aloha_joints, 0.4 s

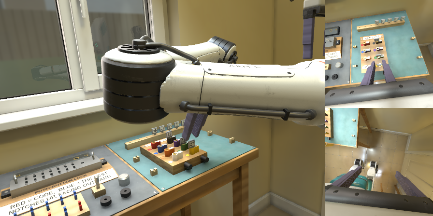R joints 143 47 -94 107 -43 111 -112, 303 -205 1145, 0 0 -100, 0 -100 0, 128. L joints 105 62 -91 131 -102 85 -109, 449 230 947, 47 0 -88, 0 -100 0, 27. Torso joints 279. Base. Camera -37 627 1174, 83 -52 -22, -55 -83 -9
[1.836, 1.076, -1.583, 2.293, -1.787, 1.486, -1.910, 0.21, 2.499, 0.820, -1.644, 1.868, -0.755, 1.935, -1.960, 1.00, 0.279, 0.000, 0.000, 0.000]

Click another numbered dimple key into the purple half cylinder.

[1.842, 0.903, -1.586, 1.936, -1.744, 1.454, -2.091, 0.21, 2.497, 0.821, -1.644, 1.870, -0.756, 1.933, -1.959, 1.00, 0.280, 0.000, 0.000, 0.000]
